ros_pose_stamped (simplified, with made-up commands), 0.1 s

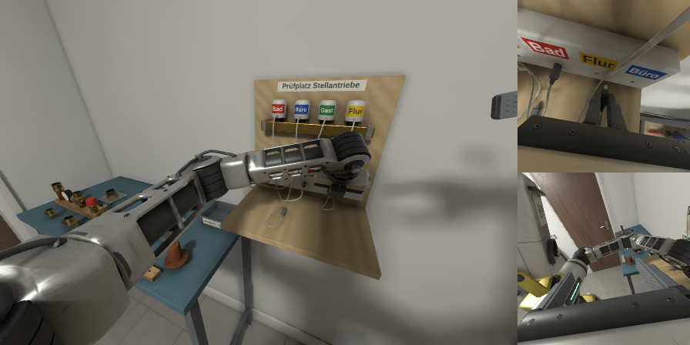R 310 -64 343, -28 93 -25, 96 25 -13, 110. L 606 99 78, 61 11 -79, 18 -98 0, 12. Base. Camera 118 50 342, 77 49 -41, 54 -84 0
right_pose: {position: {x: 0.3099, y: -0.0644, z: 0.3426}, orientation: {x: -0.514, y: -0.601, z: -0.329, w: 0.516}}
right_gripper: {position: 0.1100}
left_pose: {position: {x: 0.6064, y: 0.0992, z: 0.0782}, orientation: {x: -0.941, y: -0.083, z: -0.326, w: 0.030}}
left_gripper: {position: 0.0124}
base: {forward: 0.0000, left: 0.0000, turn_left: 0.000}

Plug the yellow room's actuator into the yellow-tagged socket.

right_pose: {position: {x: 0.3099, y: -0.0645, z: 0.3426}, orientation: {x: -0.514, y: -0.601, z: -0.329, w: 0.516}}
left_pose: {position: {x: 0.6026, y: 0.1170, z: 0.0781}, orientation: {x: -0.942, y: -0.083, z: -0.325, w: 0.030}}
left_gripper: {position: 0.0003}
base: {forward: 0.0002, left: 0.0000, turn_left: 0.000}
